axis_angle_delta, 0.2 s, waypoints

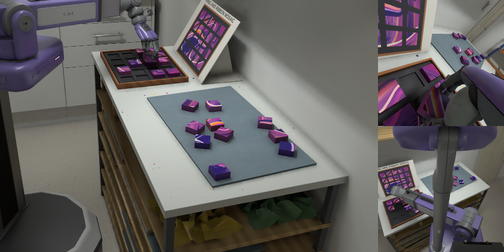R 420 443 85, 1 0 -100, 80 -60 1, 45, tips 15 16 122, 24 75 123, 6 75 123, -8 28 64, -17 31 56. Base. Camera 916 -1380 827, -15 85 -50, 98 20 5

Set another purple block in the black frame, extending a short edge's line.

position: -4.9 4.5 -0.1; rotation: 0.03 0.13 -0.99 7.6; gripper: 3.0; thumb: 0.2 2.4 -0.6; index: -0.1 -1.3 -0.2; middle: -0.1 -1.1 -0.3; ring: 0.0 0.0 -0.1; little: 0.0 0.0 0.0
base: 0.0 0.0 0.0
